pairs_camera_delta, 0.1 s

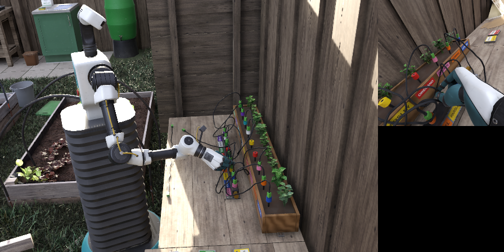R 197 166 1760, 80 26 54, 42 40 -82, 0, tips 15 40 124, 16 57 126, 6 44 66, -10 42 58, -22 40 53. Base. Camera 1066, -6 -88 -47

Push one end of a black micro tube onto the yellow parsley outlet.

position x=-6 y=-2 z=-4 rotation rx=+0.0 ry=+0.3 rz=+0.0 grip=+10 thumb thumb_x=+0 thumb_y=-12 thumb_z=+0 index index_x=-1 index_y=+9 index_z=-1 middle middle_x=+0 middle_y=-2 middle_z=+6 ring ring_x=+0 ring_y=-1 ring_z=+4 little little_x=+1 little_y=+0 little_z=+3
